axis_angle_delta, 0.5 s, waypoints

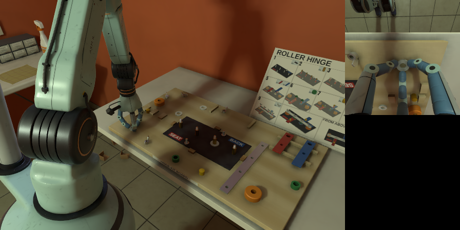R 325 206 37, 0 0 -100, 53 85 0, 24, tips 0 -19 147, 18 10 147, -17 10 147. Base. Camera -188 -453 650, 62 54 -57, 64 -77 -4

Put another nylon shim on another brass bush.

gripper: 0.1; thumb: 0.0 1.0 -0.3; index: -1.2 -0.6 -0.4; middle: 1.3 -0.7 -0.5
base: 0.0 0.0 0.0
